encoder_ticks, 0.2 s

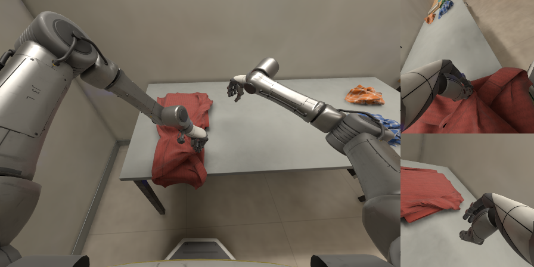R joints 58 44 -51 88 53 -57 27, 795 -176 979, 9 5 -99, 89 44 10, 29, tips 15 28 134, 24 73 136, 6 74 135, -11 75 131. L joints 100 32 -136 95 -23 5 123, 556 17 845, -5 17 -98, -28 94 18, 0, tips 19 -51 133, 24 -62 138, 5 -44 132, -11 -51 132. Torso joints 749. Base. Head 0 49. Camera 136 -1 1444, 66 0 -75, 0 -100 0
2706,2552,1465,3053,2653,1401,2351,29,15,28,134,24,73,136,6,74,135,-11,75,131,3185,2411,498,3129,1791,2105,3452,0,19,-51,133,24,-62,138,5,-44,132,-11,-51,132,749,0,0,2048,2047,2601

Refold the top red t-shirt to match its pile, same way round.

2706,2551,1465,3052,2653,1401,2351,29,15,28,134,24,73,136,6,73,135,-11,74,131,3188,2404,495,3124,1793,2106,3452,0,21,-71,123,21,-37,128,6,-44,131,-11,-51,132,749,0,0,2048,2048,2601
